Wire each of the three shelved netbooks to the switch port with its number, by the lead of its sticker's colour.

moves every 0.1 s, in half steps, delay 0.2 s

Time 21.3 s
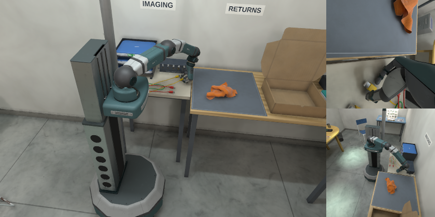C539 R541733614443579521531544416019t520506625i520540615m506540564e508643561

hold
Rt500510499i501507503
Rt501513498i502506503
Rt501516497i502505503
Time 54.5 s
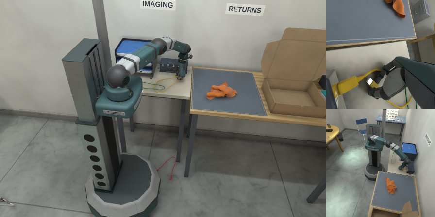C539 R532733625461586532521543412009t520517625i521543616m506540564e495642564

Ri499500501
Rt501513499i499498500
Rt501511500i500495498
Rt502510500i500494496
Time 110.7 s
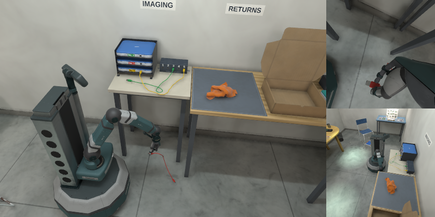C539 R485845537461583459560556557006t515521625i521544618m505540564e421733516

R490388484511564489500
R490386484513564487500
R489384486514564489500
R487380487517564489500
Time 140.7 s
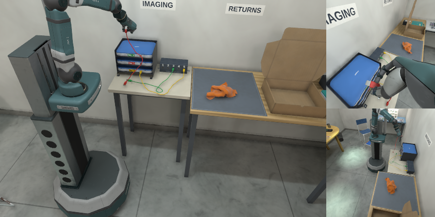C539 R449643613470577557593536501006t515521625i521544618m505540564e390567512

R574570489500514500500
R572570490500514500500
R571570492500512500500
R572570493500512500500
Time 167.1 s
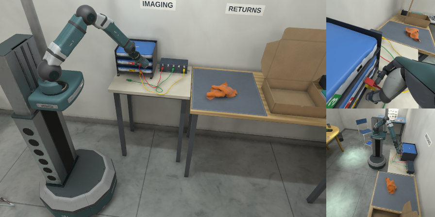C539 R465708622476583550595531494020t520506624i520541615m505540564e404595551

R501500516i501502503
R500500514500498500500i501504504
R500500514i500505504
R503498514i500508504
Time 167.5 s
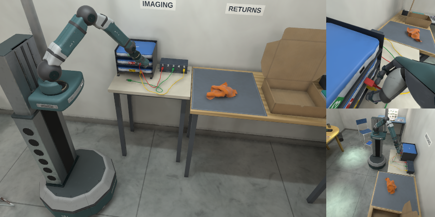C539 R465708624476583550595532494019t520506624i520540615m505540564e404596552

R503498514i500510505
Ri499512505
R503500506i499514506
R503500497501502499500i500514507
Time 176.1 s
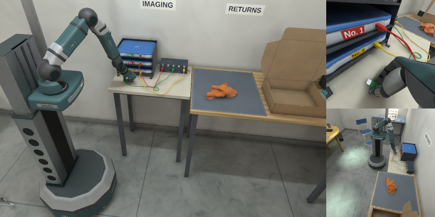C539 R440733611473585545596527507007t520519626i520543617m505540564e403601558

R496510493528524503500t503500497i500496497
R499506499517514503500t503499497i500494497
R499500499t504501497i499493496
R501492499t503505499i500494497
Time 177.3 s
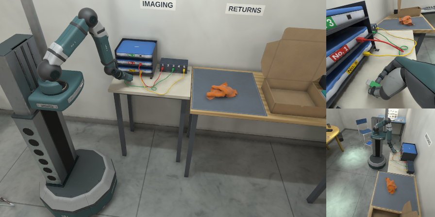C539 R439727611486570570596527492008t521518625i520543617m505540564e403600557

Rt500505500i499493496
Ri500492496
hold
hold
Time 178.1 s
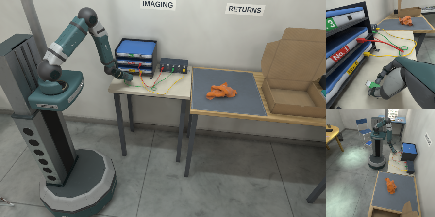C539 R439727611486570570596527492009t519516626i520540616m505540564e402598556

R516404501496500501500
R534402506492500500500
R551406509489498500500
R569416510484498501500
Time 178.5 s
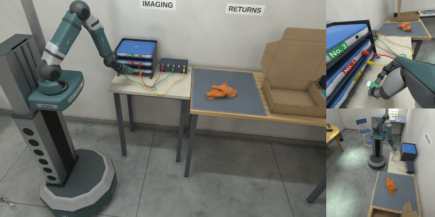C539 R441709611486571569596528491009t519516626i520541616m505540564e394585546

R579432512484498501500
R582456514484496501500
R576480517484496501500
R554494526490494501500
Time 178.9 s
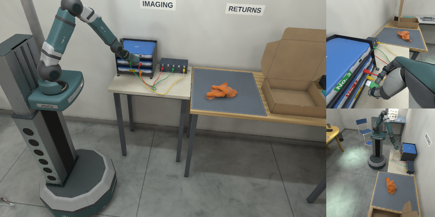C539 R455693613484578561596527490009t520516626i520540616m505540564e393582540

R530498533494494500500
R511498528
R507500518
R503502511
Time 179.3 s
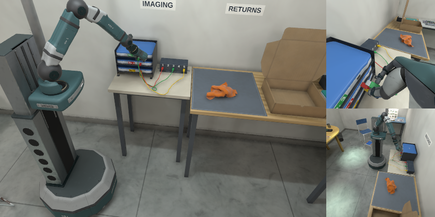C539 R465692619481582554596528493009t520516626i520540616m505540564e397586544

R500500508500500500500
R500498506
R501498504
hold
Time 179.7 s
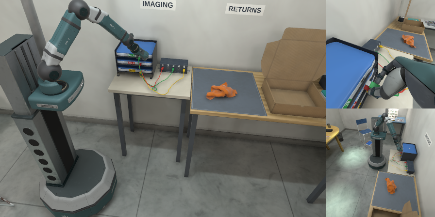C539 R465692621480581555596528493009t520516626i520540616m505540564e398587545

R500500500
hold
hold
R503500503494498503500
R506502509489496508500
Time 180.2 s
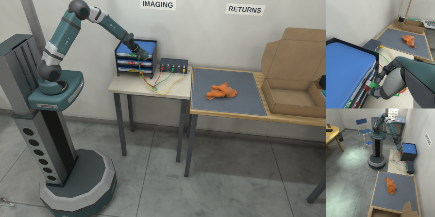C539 R466692621480581555596528493009t520516626i520540616m505540564e398587545

R504502510
R503500508
R500498506
R500498506
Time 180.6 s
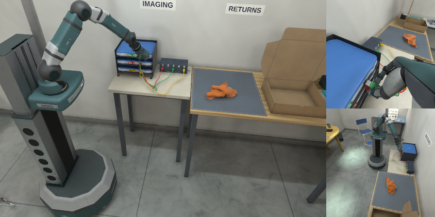C539 R466692623476583550595531493009t520516626i520540616m505540564e399589546

R500500506500498500500
R500498506
R500498506
R500500506
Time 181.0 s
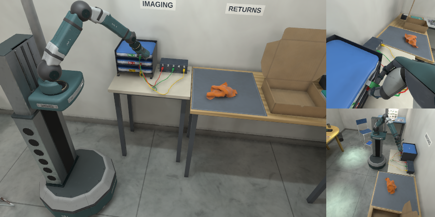C539 R466692624476583550595531494009t520516626i520540616m505540564e399589547

R500500506
hold
hold
hold
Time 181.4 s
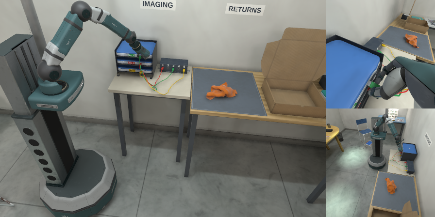C539 R466692625476583550595531494009t520516626i520540616m505540564e399590548

R500500503
R501498507
R503498508500498500500
R501500510t503507498i500502501
R501500510t505509497i501503501
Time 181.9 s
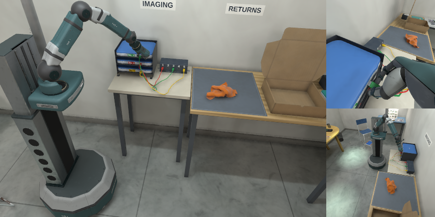C539 R466692626476583550595531494009t519516626i520540615m505540564e399590548

R503500508t507510497i501504501
R503500506500500500500t507510498i501501500
Rt507510499i500498499
R504498499t506509500i499495498
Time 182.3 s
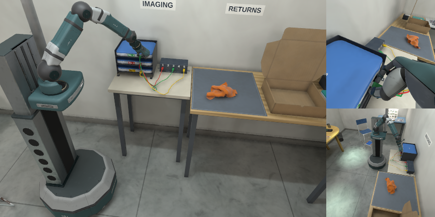C539 R466692627475583550595531495008t522519624i521545617m505540564e400591549

R503498497
R503498497
hold
Rt496502499
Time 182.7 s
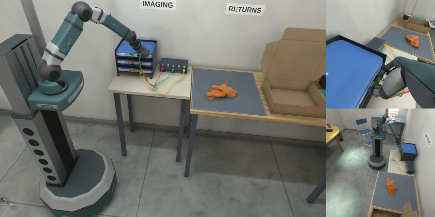C539 R466692627475583550595531496008t523519625i521544617m505540564e399590548

Rt494502499i499493496
Rt496494499i499491495
Rt501481499i500490494
Rt505479499
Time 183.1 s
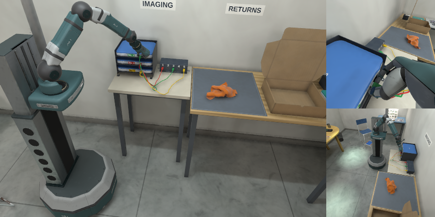C539 R466692627475583550595531495010t520516625i520541616m505540564e400591548

Rt505482499i500495496
Rt501498500i500499498
Rt499506501i500503500
Rt498508501i501506502
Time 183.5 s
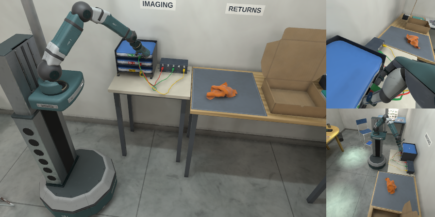C539 R467692627475583550595531495028t524496624i520538614m505540564e400591548

Rt499506500i502508504
Ri501505503
Rt499502500i500499501
hold
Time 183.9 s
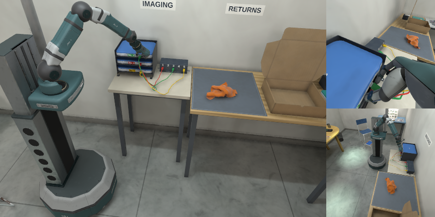C539 R466692627475583550595531495023t522504625i521545617m505540564e399590548

Rt498501500i499497499
Ri499498499
R501500499
R503498494
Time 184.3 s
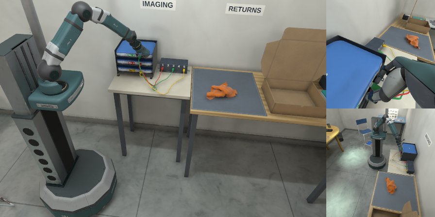C539 R466692627475583550595531495020t521506625i520542616m505540564e399590548

R501496487500502500500
R499496473500504500500
R496500459500506500500
R494502463
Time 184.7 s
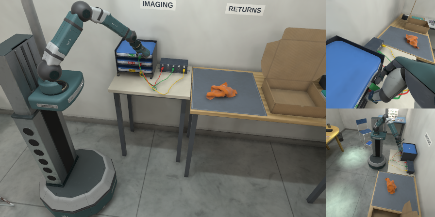C539 R467691624476583550595531494020t520506625i520541616m505540564e399589547

R494502477
R497500489
R497500494
hold
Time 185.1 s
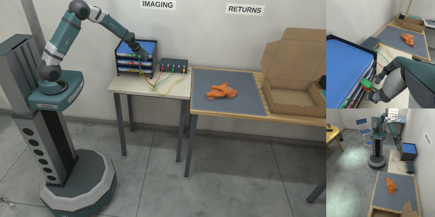C539 R466692619477583550595531492020t520506625i520541616m505540564e398587544

hold
hold
R496500501
R490502504
R490502507500498500500
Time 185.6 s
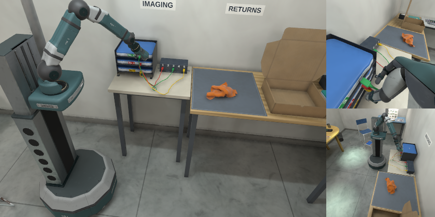C539 R465692619477583550595531492020t520506625i520541616m505540564e398587544

R496500510
R500500508
R500500508500498500500
R500500508
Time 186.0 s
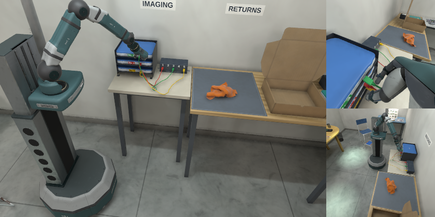C539 R464692620476583550595531493020t520506625i520541616m505540564e398587545

R501500510
R501500510
R501498513i501500500
R501498513i501501501
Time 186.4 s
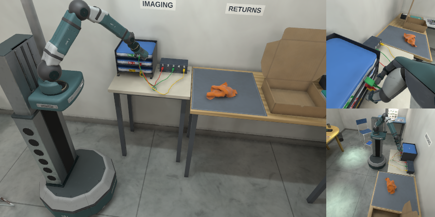C539 R464692621476583550595531494019t520506625i520541615m505540564e398588546

R503500514500498500500i501502501
R501500516i501503502
R500498514i500505503
R500498514i500506505
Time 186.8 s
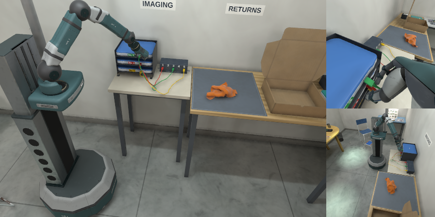C539 R464692623475583549595532494019t520506625i520540615m505540564e398589547

R501498516501498499500i500507505
Ri498508506
Ri499509506
R500502506
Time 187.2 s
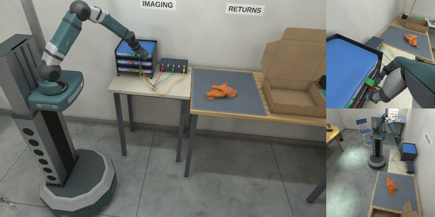C539 R464692624475583550595531495019t520506625i520541616m505540564e398589547

R501504499500502500500i502509505
R503504497i502508503
Ri502505501
Ri502503500
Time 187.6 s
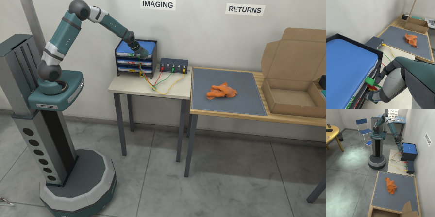C539 R464691623475583550595531495021t520506625i520544618m505540564e398588546

R504502501i501500499
R504500501t495508500i502521508m500498517
R507496499500502500500t495497500i500556508m499524554
R509490492t496483499i497570503m499557558
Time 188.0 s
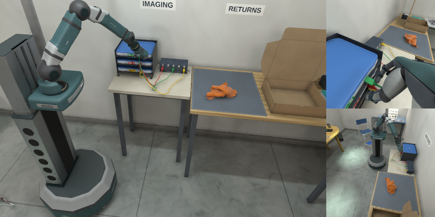C539 R464692623475583549595531495019t519507625i521545616m505539568e398588546

R506482475500504500500t499479498i497545497m499567538
R502468453500506500500i499511499
R513458431497506497500t500494499i501498502m500519500
R530456414493504496500
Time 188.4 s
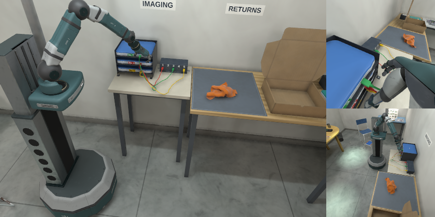C539 R465688618477583550595531492096t515490623i520610622m504601626e396585543

R541460405490502496500m500502500
R547464403489500494500
R551466404489498494500i500501500
R551468407487498496500
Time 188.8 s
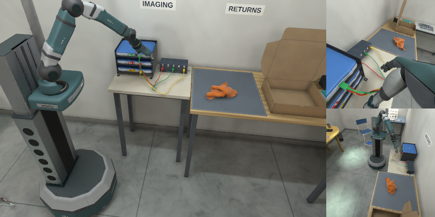C539 R473680600481587546596527489096t515488623i521605624m504606626e394579533

R546472415489500497500
R540478427492500497500
R530482442493500496500
R523486458494500497500
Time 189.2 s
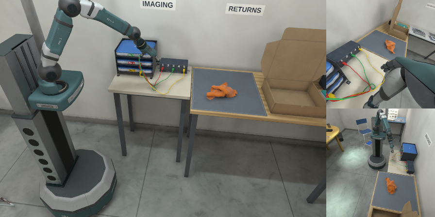C539 R483673581483591539596523487096t515488623i521606624m504606626e394577526

R513492476
hold
hold
hold
